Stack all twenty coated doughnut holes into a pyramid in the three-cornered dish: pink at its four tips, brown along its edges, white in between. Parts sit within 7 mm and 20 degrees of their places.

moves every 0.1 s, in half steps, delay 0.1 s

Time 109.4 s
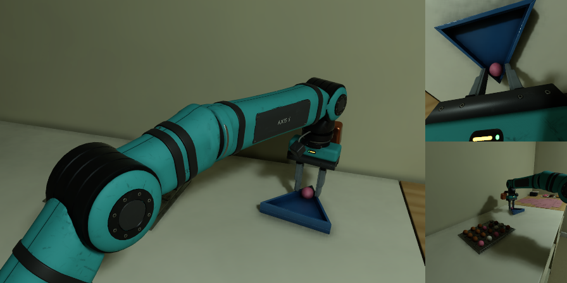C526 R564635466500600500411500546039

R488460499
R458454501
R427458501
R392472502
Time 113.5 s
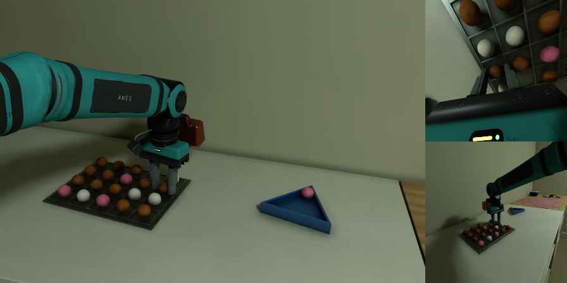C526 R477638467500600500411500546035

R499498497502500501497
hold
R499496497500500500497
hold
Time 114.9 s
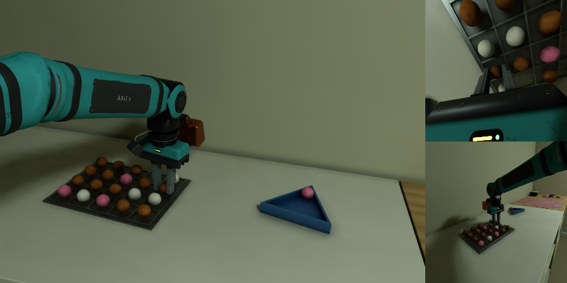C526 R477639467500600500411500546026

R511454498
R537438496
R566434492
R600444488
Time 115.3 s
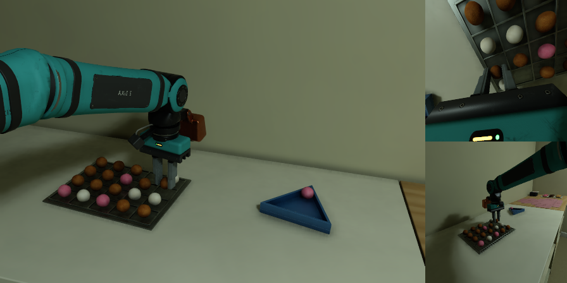C526 R480632467500600500411500546026

R626458486
R643472486
R650484486
R651490484
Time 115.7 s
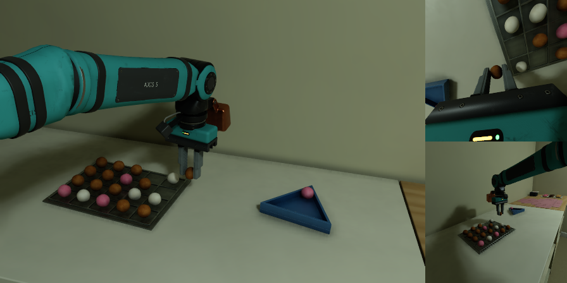C526 R499626466500600500411500546026

R651494484
R651496484
R651496484
R651498484
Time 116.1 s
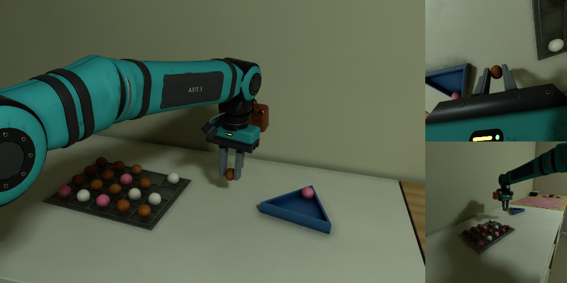C526 R522625464500600500411500546026

R648498485
R640500486
R626504489
R599506490
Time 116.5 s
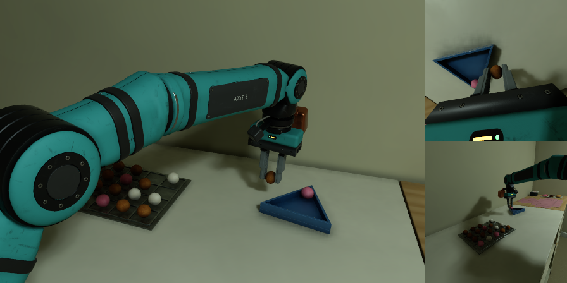C526 R545626462500600500411500546026

R572508494
R542506495
hold
hold
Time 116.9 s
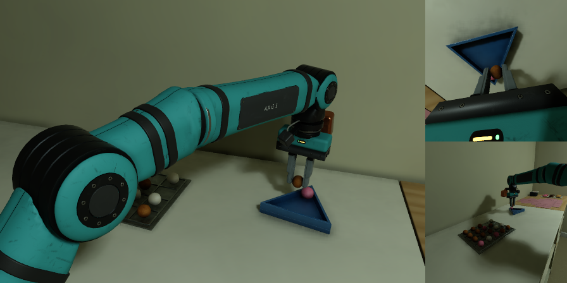C526 R557627461500600500411500546026

hold
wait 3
R494498501
hold
hold
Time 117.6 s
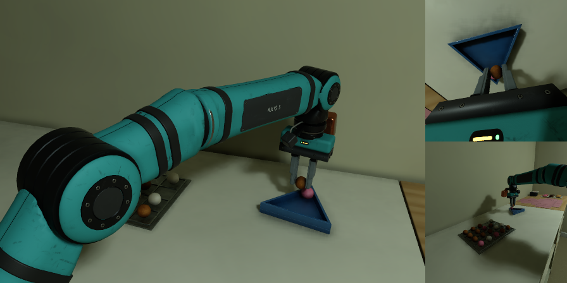C526 R557627461500600500411500546026

hold
hold
R497512501
R497526501
R498536499
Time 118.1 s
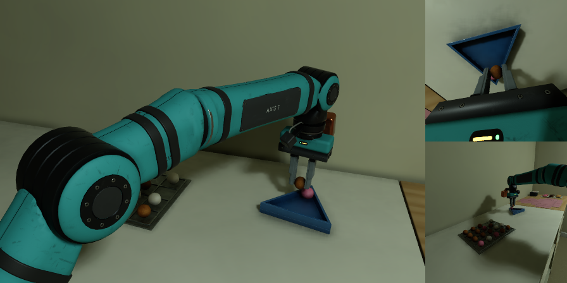C526 R557629462500600500411500546026

R498536499
R497526498
R497518498500502500513
hold
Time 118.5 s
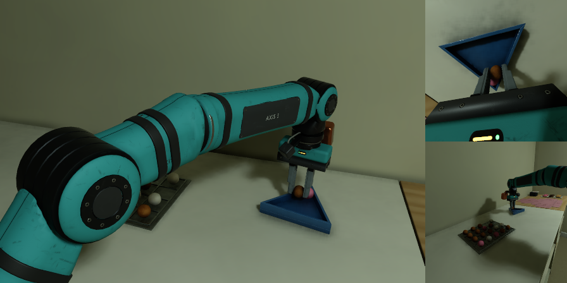C526 R557634462500600500411500546039

hold
R498500499500500500500
R497494501
R496478499
R487458498
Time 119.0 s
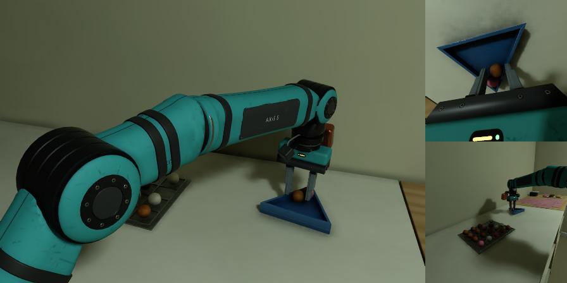C526 R557635462500600500411500546039

R458452491500496500500
R424458484500490500500
R389472478500484500500
R370484474500482500500
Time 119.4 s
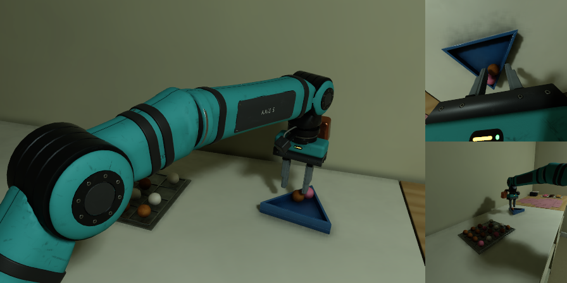C526 R551629460500600500410500544039

R359492472500480500500
R355496471500478500500
R354496469500476500500
R353496470500476500500
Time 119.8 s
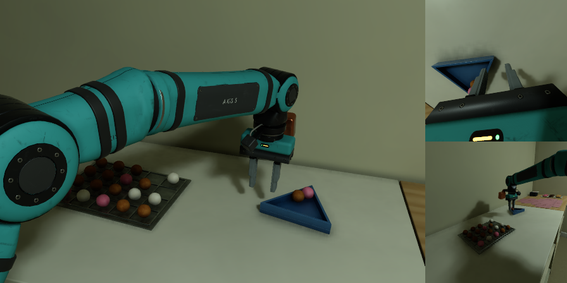C526 R529628456500600500406500534039

R353496467500478500500
R353496470500478500500
R354496469500478500500
R354496469502478501500
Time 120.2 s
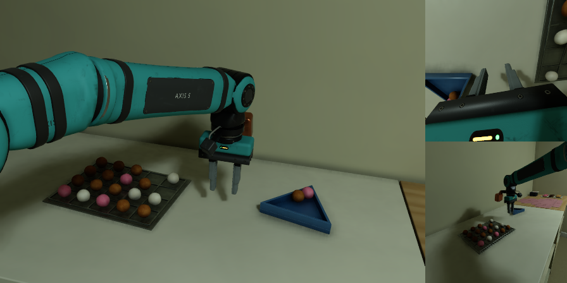C526 R507628451501600500402501522039

R354498469501478503500
R356500470501478503500
R367502472499476502500
R379508476500478500500
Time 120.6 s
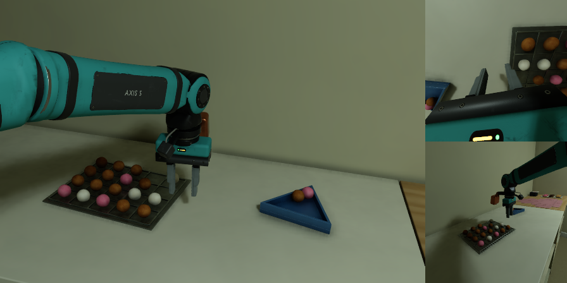C526 R485628446500600500400500510039

R405512479500480500500
R432516485500484500500
R461514490
R482508495499494502500
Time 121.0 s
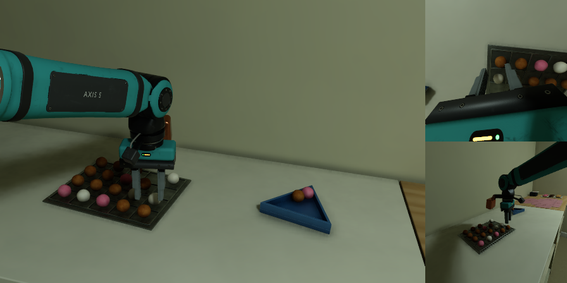C526 R470630443501600500400501499039

hold
hold
R499498497
hold
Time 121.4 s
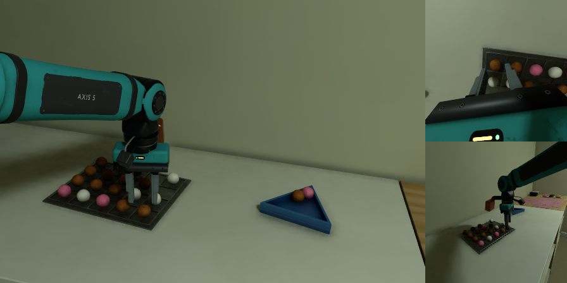C526 R469631443500600500400500497039

hold
hold
hold
R502498497
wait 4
R499516497
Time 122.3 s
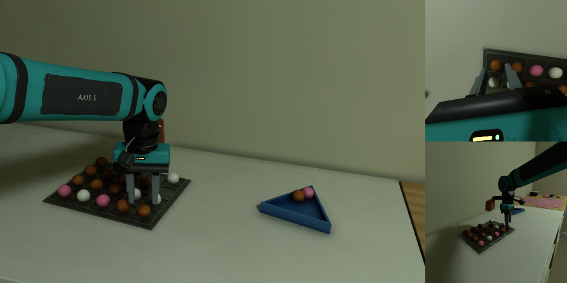C526 R469631443500600500400500497039

R499534497
R499544497
R501540498
R499526497
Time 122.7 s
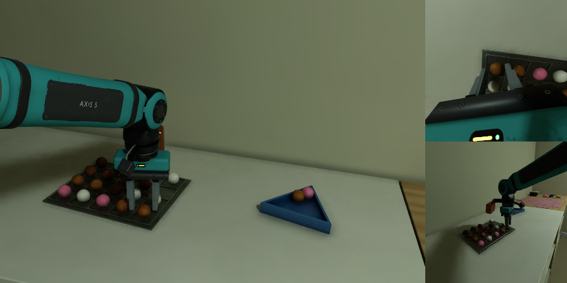C526 R469637443500600499400500497039

hold
hold
R498498499502500501497
hold
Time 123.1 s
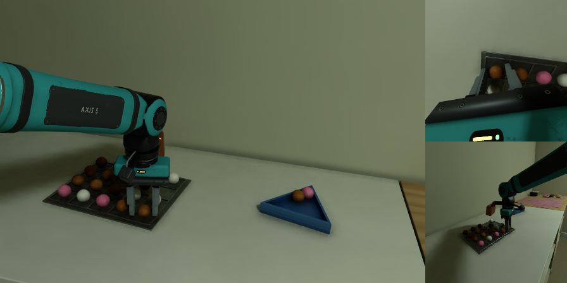C526 R469639443500600500400500497039

hold
R501498498500500500497
hold
R501498498500500500497
